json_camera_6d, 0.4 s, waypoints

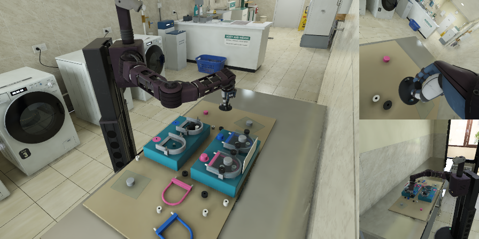R 235 -87 1082, 4 84 55, 40 -52 76, 15, tips 12 24 104, 21 51 106, 5 54 105, -8 35 47, -18 35 43. Base. Camera 691, -5 -84 -55
{"arm": {"position": [0.235, -0.087, 1.082], "rotation": [-0.917, -0.184, 0.354, 0.396, -0.517, 0.759], "gripper": 0.015, "thumb": [0.012, 0.024, 0.104], "index": [0.021, 0.051, 0.106], "middle": [0.005, 0.054, 0.105], "ring": [-0.008, 0.035, 0.047], "little": [-0.018, 0.035, 0.043]}, "base": [0.000, 0.000, 0.000]}

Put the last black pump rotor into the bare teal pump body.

{"arm": {"position": [0.234, -0.087, 1.082], "rotation": [-0.917, -0.180, 0.356, 0.396, -0.518, 0.758], "gripper": 0.001, "thumb": [0.014, 0.040, 0.100], "index": [0.018, 0.043, 0.103], "middle": [0.005, 0.048, 0.103], "ring": [-0.008, 0.035, 0.048], "little": [-0.018, 0.034, 0.044]}, "base": [-0.065, -0.094, -0.086]}
